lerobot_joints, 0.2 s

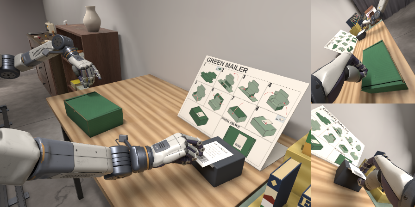R joints 31 74 -68 83 -53 -45 142, 596 -589 885, 71 -29 -64, 60 -24 77, 24, tips 15 29 124, 24 68 125, 6 67 125, -10 40 65, -21 39 59. L joints 42 25 -41 99 71 -70 -28, 536 13 939, 5 -20 -98, -27 94 -21, 0, tips 14 -42 124, 21 -51 126, 4 -49 125, -13 -51 122, -28 -104 102. Torso joints 714. Base. Camera 209 -900 1293, 56 70 -44, 78 -63 0
{"right_j1.pos": 31.2, "right_j2.pos": 73.9, "right_j3.pos": -67.8, "right_j4.pos": 83.1, "right_j5.pos": -52.7, "right_j6.pos": -44.6, "right_j7.pos": 141.9, "right_grip.pos": 25, "right_thumb_x.pos": 15.1, "right_thumb_y.pos": 28.9, "right_thumb_z.pos": 123.8, "right_index_x.pos": 23.5, "right_index_y.pos": 67.8, "right_index_z.pos": 125.0, "right_middle_x.pos": 6.3, "right_middle_y.pos": 67.3, "right_middle_z.pos": 124.7, "right_ring_x.pos": -10.0, "right_ring_y.pos": 40.0, "right_ring_z.pos": 65.3, "right_little_x.pos": -21.4, "right_little_y.pos": 39.1, "right_little_z.pos": 59.3, "left_j1.pos": 42.2, "left_j2.pos": 25.0, "left_j3.pos": -41.0, "left_j4.pos": 98.9, "left_j5.pos": 70.7, "left_j6.pos": -70.0, "left_j7.pos": -27.8, "left_grip.pos": 0, "left_thumb_x.pos": 14.3, "left_thumb_y.pos": -42.0, "left_thumb_z.pos": 123.8, "left_index_x.pos": 20.7, "left_index_y.pos": -50.6, "left_index_z.pos": 125.7, "left_middle_x.pos": 4.2, "left_middle_y.pos": -49.2, "left_middle_z.pos": 124.8, "left_ring_x.pos": -12.6, "left_ring_y.pos": -51.2, "left_ring_z.pos": 122.0, "left_little_x.pos": -27.9, "left_little_y.pos": -104.3, "left_little_z.pos": 102.0, "t1.pos": 713.7, "forward.pos": 0.0, "left.pos": 0.0, "turn_left.pos": 0.0}

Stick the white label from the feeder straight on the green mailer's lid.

{"right_j1.pos": 31.4, "right_j2.pos": 73.7, "right_j3.pos": -67.7, "right_j4.pos": 82.9, "right_j5.pos": -52.6, "right_j6.pos": -44.4, "right_j7.pos": 141.6, "right_grip.pos": 16, "right_thumb_x.pos": 15.6, "right_thumb_y.pos": 36.7, "right_thumb_z.pos": 122.3, "right_index_x.pos": 23.0, "right_index_y.pos": 63.5, "right_index_z.pos": 124.2, "right_middle_x.pos": 6.3, "right_middle_y.pos": 64.0, "right_middle_z.pos": 123.8, "right_ring_x.pos": -10.0, "right_ring_y.pos": 39.9, "right_ring_z.pos": 63.4, "right_little_x.pos": -20.9, "right_little_y.pos": 39.1, "right_little_z.pos": 57.3, "left_j1.pos": 42.2, "left_j2.pos": 25.0, "left_j3.pos": -41.0, "left_j4.pos": 98.9, "left_j5.pos": 70.7, "left_j6.pos": -70.0, "left_j7.pos": -27.8, "left_grip.pos": 0, "left_thumb_x.pos": 15.6, "left_thumb_y.pos": -45.2, "left_thumb_z.pos": 123.0, "left_index_x.pos": 21.0, "left_index_y.pos": -47.7, "left_index_z.pos": 124.6, "left_middle_x.pos": 4.3, "left_middle_y.pos": -48.7, "left_middle_z.pos": 125.3, "left_ring_x.pos": -12.6, "left_ring_y.pos": -51.6, "left_ring_z.pos": 122.0, "left_little_x.pos": -27.9, "left_little_y.pos": -104.0, "left_little_z.pos": 102.9, "t1.pos": 713.7, "forward.pos": 0.0, "left.pos": -0.1, "turn_left.pos": 0.0}
